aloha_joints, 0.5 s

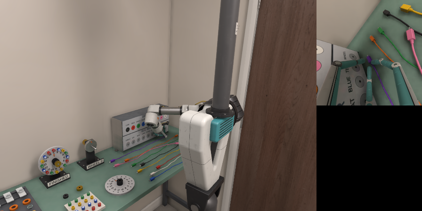R joints 59 52 -66 79 -156 93 100, 623 -548 31, 19 -72 -67, -18 65 -74, 19, tips 0 -22 200, 11 7 200, -11 7 200. Torso joints 401. Base. Camera -272 614 716, 61 -74 -29, -77 -64 2
[1.028, 0.909, -1.153, 1.375, -2.722, 1.617, 1.745, 0.11, 0.000, -0.022, 0.200, 0.011, 0.007, 0.200, -0.011, 0.007, 0.200, 0.401, 0.000, 0.000, 0.000]

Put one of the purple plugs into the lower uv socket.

[1.024, 0.906, -1.182, 1.316, -2.717, 1.546, 1.752, 0.11, 0.000, -0.022, 0.199, 0.011, 0.007, 0.199, -0.011, 0.007, 0.199, 0.402, 0.000, 0.000, 0.000]
